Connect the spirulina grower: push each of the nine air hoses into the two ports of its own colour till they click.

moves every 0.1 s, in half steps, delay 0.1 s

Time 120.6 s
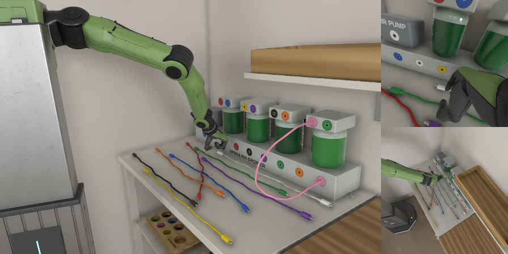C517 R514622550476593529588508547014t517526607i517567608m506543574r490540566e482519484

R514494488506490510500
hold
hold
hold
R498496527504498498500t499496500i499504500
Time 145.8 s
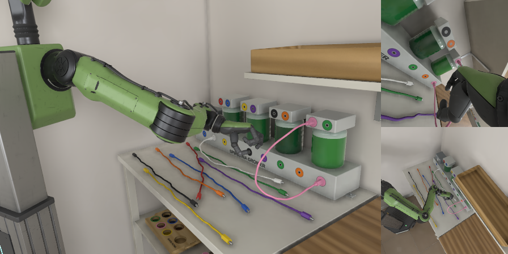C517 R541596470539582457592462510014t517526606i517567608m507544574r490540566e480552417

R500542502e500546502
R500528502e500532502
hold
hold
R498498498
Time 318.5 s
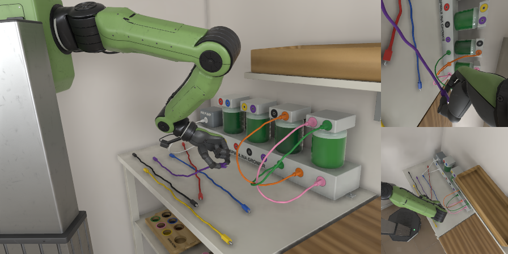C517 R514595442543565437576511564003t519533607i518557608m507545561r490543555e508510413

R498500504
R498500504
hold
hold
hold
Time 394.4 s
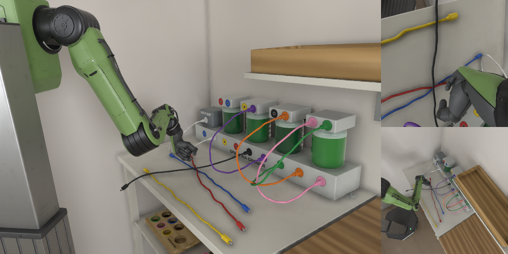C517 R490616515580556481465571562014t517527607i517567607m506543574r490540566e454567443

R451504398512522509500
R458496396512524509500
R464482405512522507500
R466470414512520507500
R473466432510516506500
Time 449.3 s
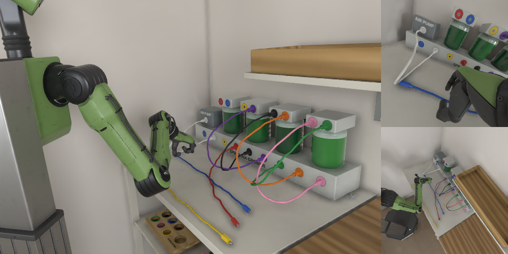C517 R479620536495598519590496544014t517526607i517568608m506543574r490540566e459602446

hold
hold
R502506513499500502500
R504516525
R506532535500498504500
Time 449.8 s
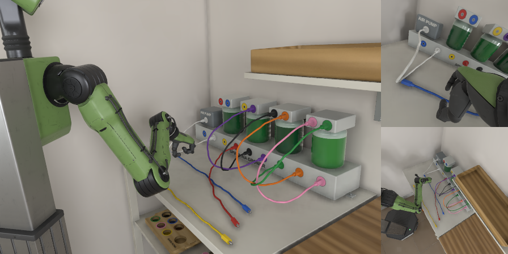C517 R479622537495598519589496546014t517526607i517568608m506543574r490540566e458603447

R507542538502498505500
R505542528502498505500
R503534515501498503500t500504500i500496500
R500524504t500505500i500495500
R499514502i501495500
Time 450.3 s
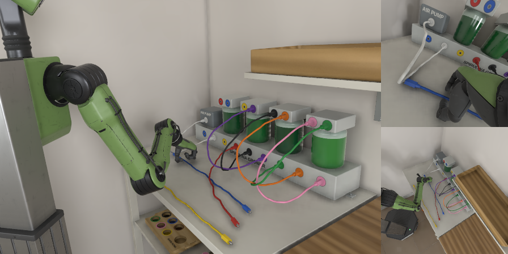C517 R480631544490598518588500547011t517528607i517566608m506543574r490540566e454604452

Ri501495500
R500500500500500500500t500501500i501495500
Rt500502500i500495500
Rt500503500i500495500
Rt500504500i500495500
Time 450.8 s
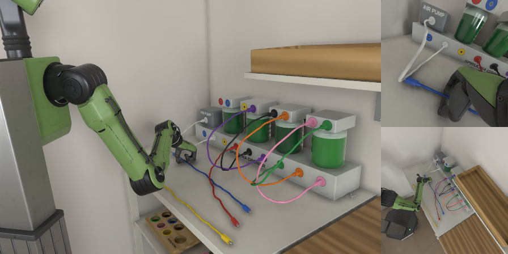C517 R480632544490598519588500548003t517532606i518558608m506543574r490540566e454604452

Ri501495500
Rt500503500i501495500
Rt500503500i501495499
Rt500504500i501495499
R500502500i501495498
Rt500503498i500495497
Rt500509495i501490494m500500497r500500498
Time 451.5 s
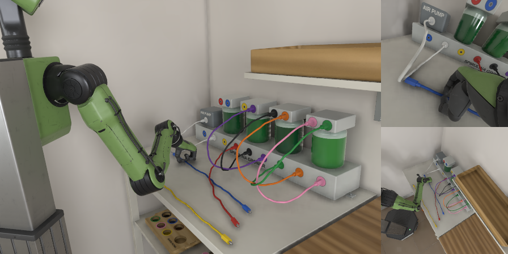C517 R480632544490598519588500547000t518536607i520552609m506543574r490540566e454604452

Rt502514492i503486490r500500497
Rt501515491i503485489m500500497
Rm500500497r500500497
Rm500500497r500500497
R490498492m500500497
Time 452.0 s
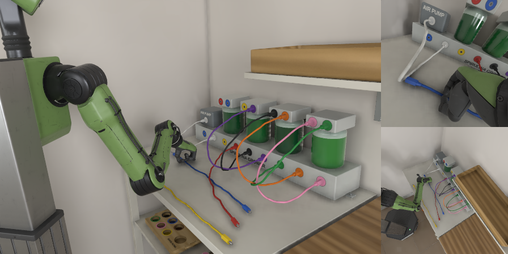C517 R480632544490598519588500548000t518536607i519551609m507543570r490540562e454604451

R476496482499496502500t501515491m500500497r500500497
R467494477499494502500t501514492i503487490m500500497
R464494478499494502500t501510495i502490494m500500497r500501497
R463496480499492502500t500507496i501493495m500500497
R463498480499492502500m500501498
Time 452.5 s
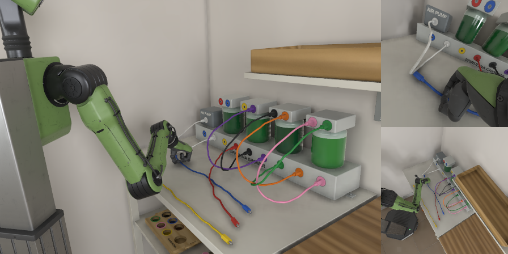C517 R474631540489598518586501550000t518536607i519551609m507543565r490541558e451606447

R463498480502492501500i502492495r500501499
R464500478501492503500m500501499
R464500478499492502500r500501499
R463500480499492502500r500501499
R463504480501492503500
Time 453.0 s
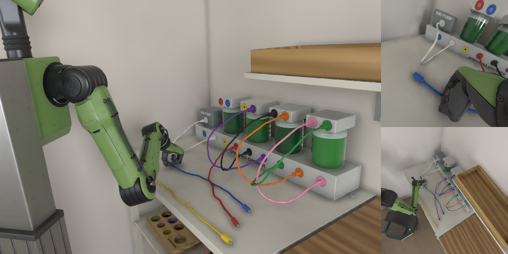C517 R465631534486598517582502557000t518536607i519551609m507545563r490542556e447607441

R465508481500492504500
R475508487
hold
hold
hold
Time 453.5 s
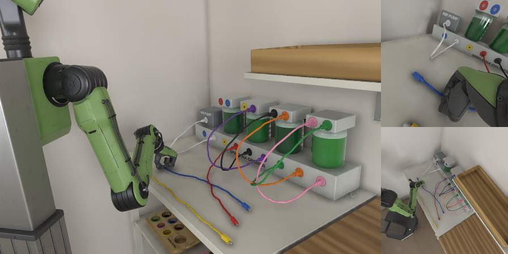C517 R458632530483597516579504561000t518536607i519551609m507545563r490543555e442608436

hold
hold
Rt500505497i501496496m500500502r500500502
Rt500498499i500506498m500500504r500499505
Rt499492500i498514499m500500507r500496507
Rt499489502i498515500m500499509r500497507
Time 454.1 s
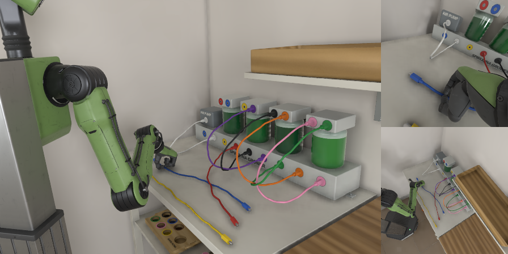C517 R458632530483597516579504561000t518536606i519555607m507545566r490542559e442608437

Rr500499506
Rt500497500
Ri500501500
hold
R498490499501500498500
R498478499
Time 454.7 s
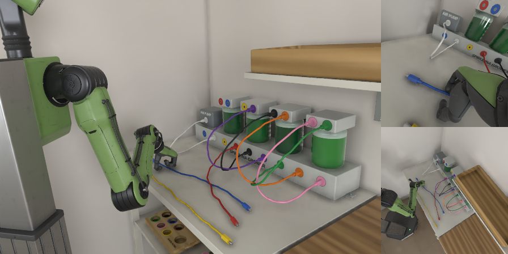C517 R458632530483597516579504561014t517527607i517568608m507544574r490540566e442608437

R494462494
R488452489
R488460484
R488480484502500501500
R482498479510500503500
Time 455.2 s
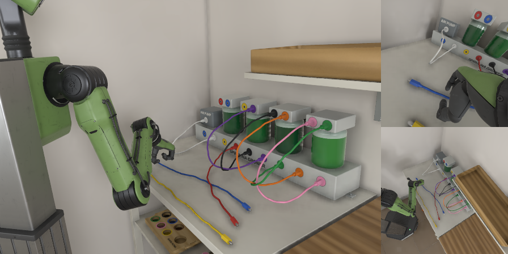C517 R456623528484597516580503561014t517527607i517568608m507544574r490540566e443608438

R475510470519500508500
R461510458528500511500
R447502451536498517500
R446490452537498520500
R452484462531496519500
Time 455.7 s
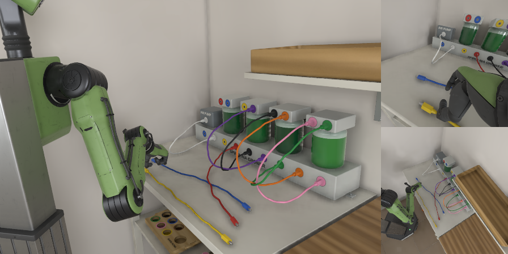C517 R448624520477591535579497561014t517527607i517568608m507544574r490540566e441604417

R470488479517496511500
R488496493
R496500498502500501500
hold
hold
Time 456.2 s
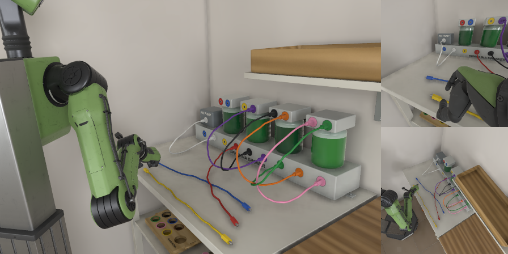C517 R441621515468582547579495561014t517527607i517568608m507544574r490540566e440599404

R501516519494502499500
R499532538489504499500
R493544542488502500500
R492548532491498500500
R496534516496498500500
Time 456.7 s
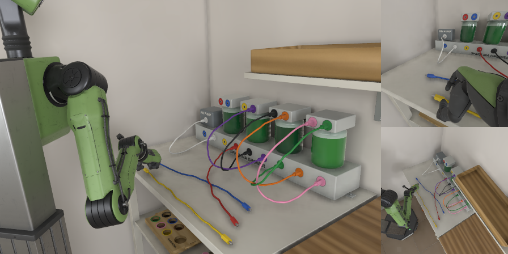C517 R441625520469584544580498560014t517527607i517568608m507544574r490540566e432605412

R498518504t500505500i500496500
R500508500i500495500
R500506500i501495500
Ri501495500
Ri500495500
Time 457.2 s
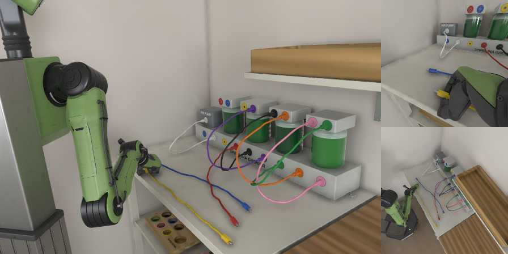C517 R440632523469586541579500561008t517531607i518564608m507544574r490540566e428606415

Rt500501500i500495500
Rt500499499i500499499
Rt501507497i502493496m500500499r500500499
Rt502514493i503487492m500500497r500500497
hold
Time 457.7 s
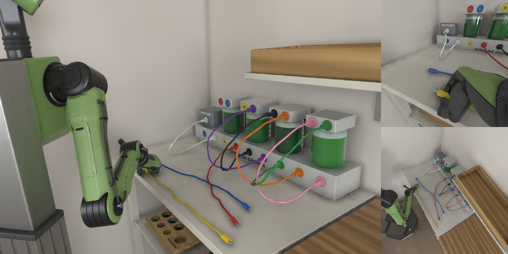C517 R440632523469586541579500561005t518532606i518559607m507544573r490540566e429606415

Rt500508497i500492497m500500497r500500497
Rm500500497r500500497
Rm500500497r500500497
Rt501509496i501491496m500500497r500500497
R500500500t501512494i502488494m500500497r500501497
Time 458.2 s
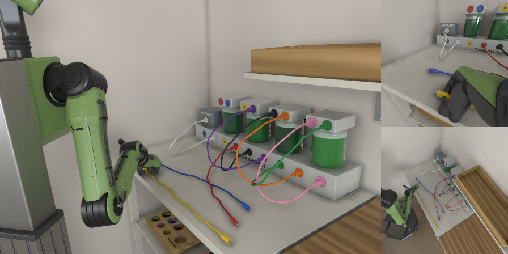C517 R440632523469586541579500561002t517533607i518558607m507544568r490540561e429606415

R499488502t502518490i503483490m500500497
R501472503500502500500t503520488i504482489m500500497r500501498
R503456506499506502500t503515491i503487492m500500497r500501498
R509448512500510504500t503512493i502489494m500501498
R526442528501520510500t502512494r500501498
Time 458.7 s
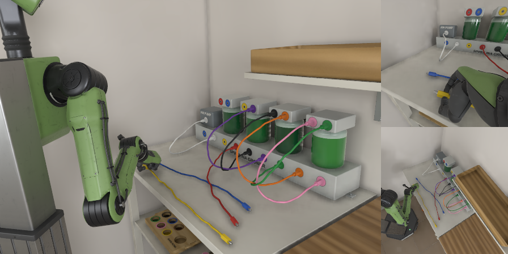C517 R440627523469586541580501560002t517534606i519557607m507544564r490542557e430607417

R540442543503532515500
R548436549508538518500
R551432548511538517500t504515492i499487493
R554430543515536515500t505517490i499485491
R558434541516536513500t505520488i501483489
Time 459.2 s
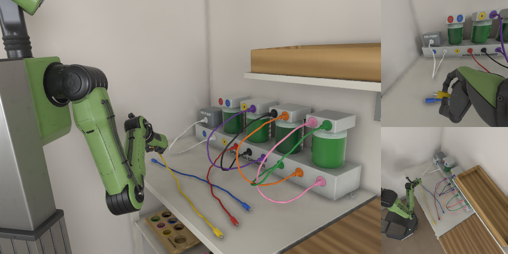C517 R450610534470579554593510536002t516534607i521557607m507545563r490543555e441608434

R566448538512540516500t504522485i504481486
R576462540507544517500t504519489i504483489r500501500
R585478540505546516500t503514492i502487492m500501499
R590486540505546516500t503513493i502488493
R591492538504546518500t502512494i501489494
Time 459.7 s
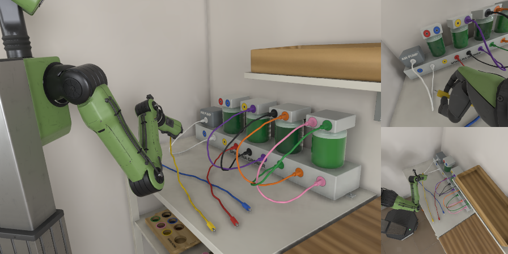C517 R469598546483570570598522501002t518534606i519557607m507545562r490543555e454604452

R591498538502546517500t503514492i500487492
R593504537502546517500t503517490i502484490m500500501
R592512536503548520500t504520488i504482489
R587522532502548522500t504522486i504480486
R580534525499546522500t505524484i505479484
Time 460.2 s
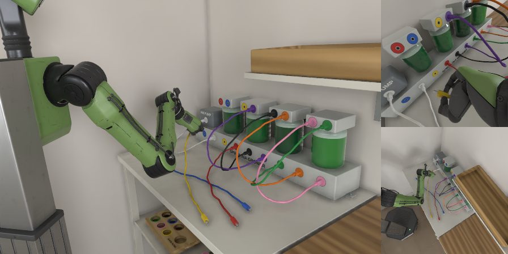C517 R494598556503566575584539462002t517534606i519557607m507546562r490544555e462596468

R567552516496544523500t504525483i505478483
R553568508494542524500
R539576503490538522500
R531574501488532521500
R527554505492522514500
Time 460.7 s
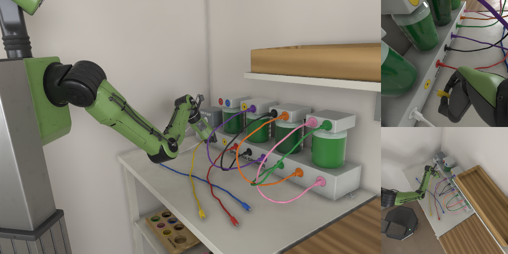C517 R511613561517572568553551432002t518534606i519557607m507546563r490544555e464590480

R526528510496512507500
R526510512498504504500
R524502511t503521487i504480486
R517500507t503517490i503483489m500500498r499500499
Rt502513493i502487492r499501499
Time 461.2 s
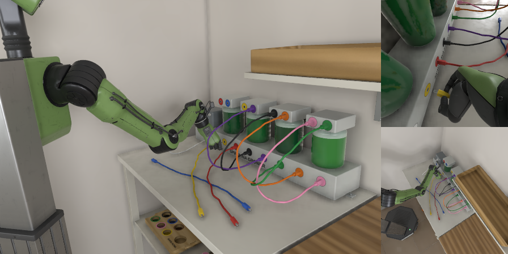C517 R518621563518576563541552425002t518534606i519557607m507546563r490544555e465584488

R500498500t502511494i502489493m500500499
Rm500500501r500500501
hold
R504500502494502506500
R506502506486502513500
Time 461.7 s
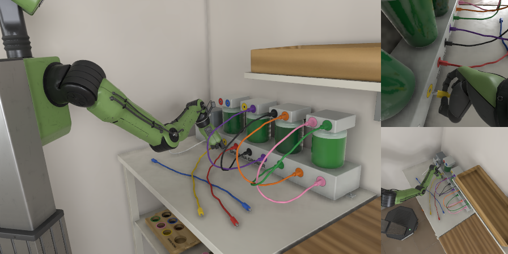C517 R518621564518576563542552425002t517534606i523557607m507546562r489544555e465584488

R508500507486500513500
R506500506492500507500t504511494i498488493
R505498503
R506498501
R507498504500500500500t504512494i501489494
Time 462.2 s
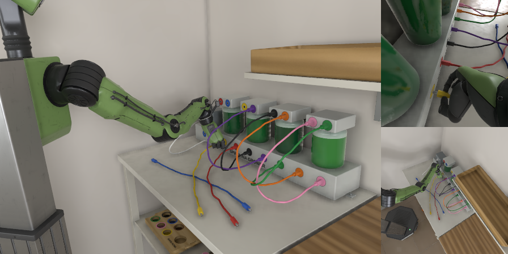C517 R520622565513582556537549421002t518534607i520557607m507546562r489544555e466577495

R507500504
Rt503514492i502488493r500499500
Rt503517490i503485491
Rt503519489i502482488
Rt504521487i499480485
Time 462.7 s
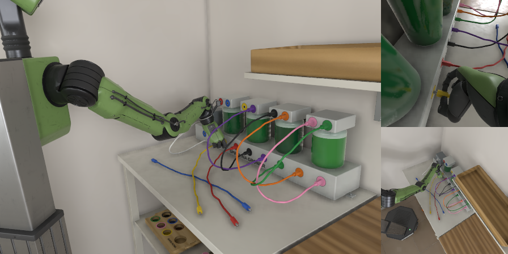C517 R521622565512582556537549421002t518534606i524557608m507546562r489543555e467576496

Rt506524485i503478484
R505498503t506525484i505478483
R514496508502500501500
R519494511t506524484
R518492512
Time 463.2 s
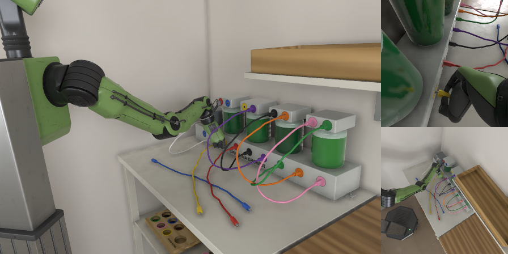C517 R521622566512582556537549421001t517535606i519557607m507546562r489543555e467574497

R518494512504500500500
R522492514
R523492512t505523485
hold
R519494511503500499500
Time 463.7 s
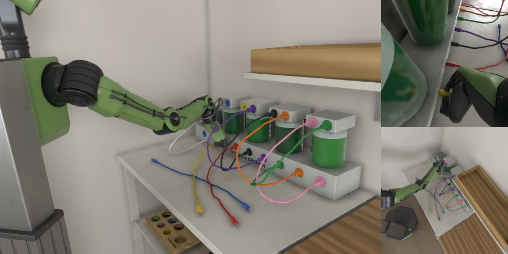C517 R523621567511581557536550421001t515536604i518558608m507546562r489543555e467571499

Rt507523485i506475482
hold
hold
R502494501
R496496495498498499500
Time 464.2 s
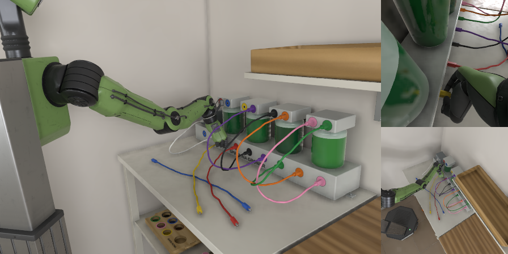C517 R524621567512581557536550421000t513537604i518558608m507546562r489543555e468571499

R490498492498498499500
R488498493
hold
hold
R493498496
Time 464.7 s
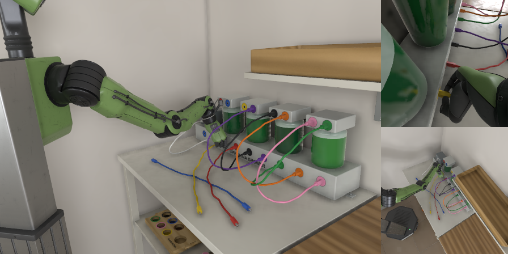C517 R523621567512581557537550421001t515536605i519557608m507546562r489543555e467574497

R495498497t504519488i504481487
Rt501507497i501493497
R495498497t500499500i500501500
Rt500498500i500502500
Rt500497499i500502499
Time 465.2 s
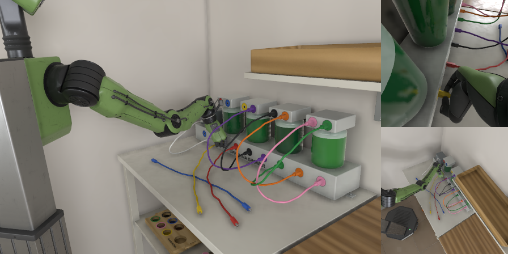C517 R523621566512581557537550421002t515535606i518558609m507546562r489543555e467573497

Rt500496500i500503499
Rt501491502i499508499m500499505r500498504
Rt502495500m500499506r500499505
Rt502498500i499504500m500498508r500500507
Rm499499507r501499506
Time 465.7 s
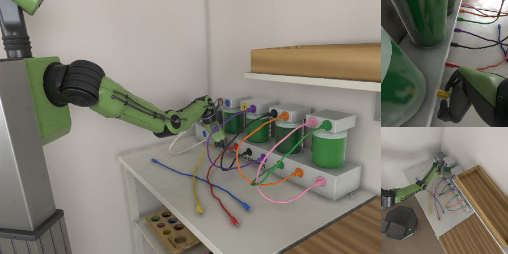C517 R523621566512581557537550421014t516526607i518567608m507545566r489541559e467573497

R500498500t501500500
R499492497m500500503r500499503
R498484492499500497500
R493472485497502496500m500500501r500500501
R488462480496500498500
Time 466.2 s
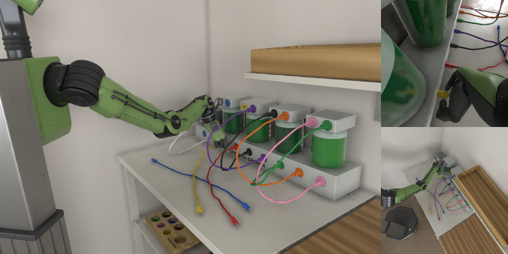C517 R523620566513581557537549421014t517527606i517567608m506543574r490540566e467574496

R479464480496498498500
R469474478497494496500
R451484478497490496500
R436488476498486495500
R429482475502480492500
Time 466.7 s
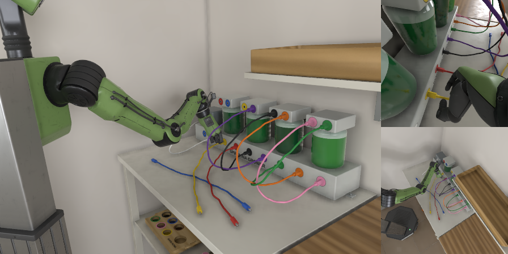C517 R515612560513582555542546421014t518527606i517567608m506543574r490540566e467581490

R431472476506474489500
R431460480510464485500
R425454487514454483500
R420458493513446480500
R416470500511440481500
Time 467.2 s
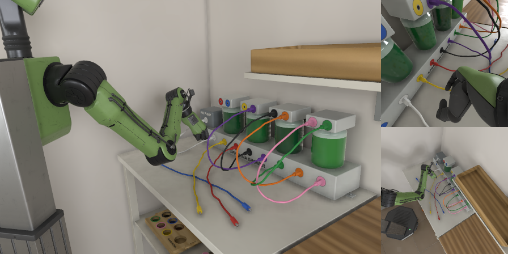C517 R496604554506577563567544440014t518527606i517567608m506543574r490540566e462593477

R415482501506438481500
R411492499504438480500
R410502494504438480500
R406512488503438479500
R404522479501438478500
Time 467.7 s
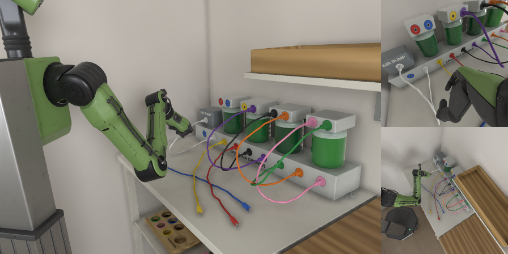C517 R473599553484574565595531489014t518527606i517567608m506543574r490540566e453602466

R403532472498438478500
R405544466495440477500
R408552459493440476500
R415558451493444476500
R425558450493450476500
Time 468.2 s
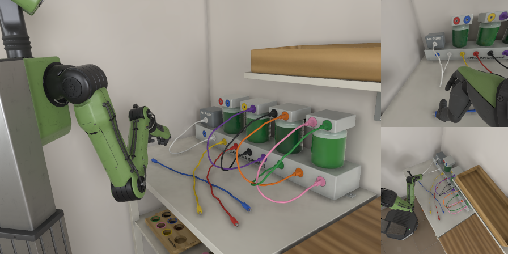C517 R448609544468582548590510542014t518527606i517567608m506543574r490540566e436610449

R441548454494458478500
R456532464496468482500
R477518480499482490500
hold
R497500501
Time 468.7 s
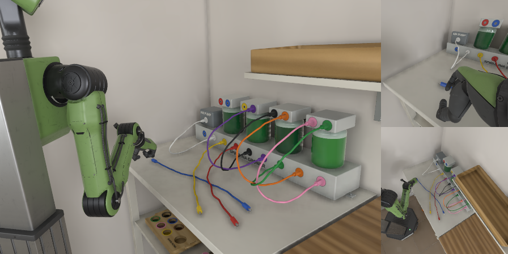C517 R435620533470589534572498569014t518527606i517567608m506543574r490540566e422611434

hold
B501500499
B510500490
B523500476
B534499465
